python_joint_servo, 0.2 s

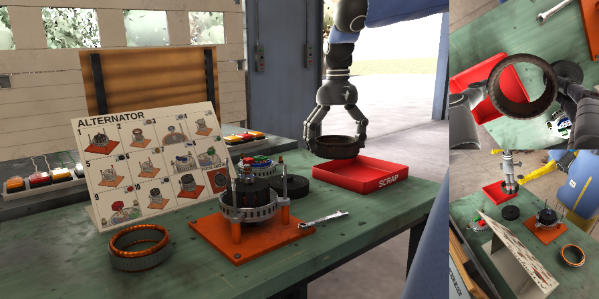R joints 148 39 -126 120 -73 39 96, 614 -227 963, 0 1 -100, 39 92 1, 119, tips 0 -74 177, 15 67 178, -15 68 178. Torso joints 397. Base. Camera -76 459 1207, 87 -42 -26, -45 -89 -6
arm.servo_j([2.578, 0.688, -2.194, 2.100, -1.269, 0.674, 1.679])
arm.gripper.move(0.119)
arm.move_thumb(0.000, -0.074, 0.177)
arm.move_index(0.015, 0.067, 0.178)
arm.move_middle(-0.015, 0.068, 0.178)
torso.move(0.397)
base.move(0.000, 0.000, 0.000)

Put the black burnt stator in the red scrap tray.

arm.servo_j([2.587, 0.749, -2.261, 2.082, -1.308, 0.632, 1.637])
arm.gripper.move(0.104)
arm.move_thumb(0.000, -0.039, 0.177)
arm.move_index(0.015, 0.039, 0.178)
arm.move_middle(-0.015, 0.039, 0.178)
torso.move(0.398)
